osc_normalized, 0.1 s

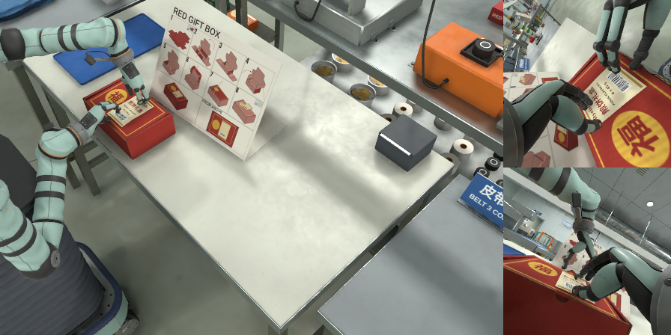R 437 -22 906, 73 27 -63, 68 -16 72, 22, tips 14 19 105, 18 54 105, 3 53 105. L 529 -4 896, 2 20 -98, -7 98 20, 30, tips 13 -18 104, 18 -60 105, 3 -61 105. Base. Camera 72 -1008 1870, 42 46 -78, 73 -68 -1

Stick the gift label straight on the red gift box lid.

[-0.013, 0.000, 0.001, 0.000, 0.000, 0.000, 0.58, -0.001, 0.008, 0.001, 0.000, 0.000, 0.000, 0.000, 0.000, 0.000, 0.001, 0.001, -0.002, 0.000, 0.000, 0.000, 0.17, 0.000, 0.000, 0.000, 0.000, 0.000, 0.000, 0.000, 0.000, 0.000, 0.000, 0.000, 0.000]
